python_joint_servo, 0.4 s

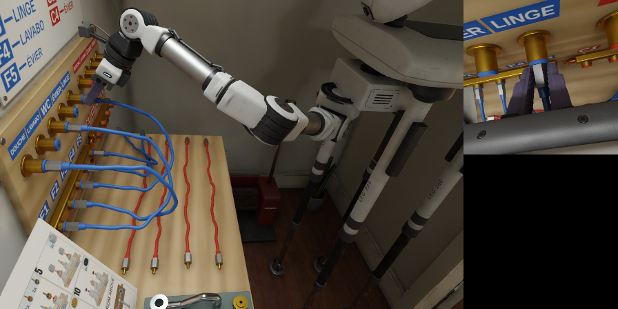R joints -41 107 73 71 -83 -81 -31, 941 39 336, 58 -1 -82, -2 -100 0, 18. Torso joints 644. Camera 737 754 709, -19 -78 -60, -98 15 12
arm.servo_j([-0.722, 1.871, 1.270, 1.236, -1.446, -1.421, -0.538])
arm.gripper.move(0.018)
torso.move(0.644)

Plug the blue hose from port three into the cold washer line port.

arm.servo_j([-0.724, 1.870, 1.269, 1.238, -1.446, -1.421, -0.538])
arm.gripper.move(0.029)
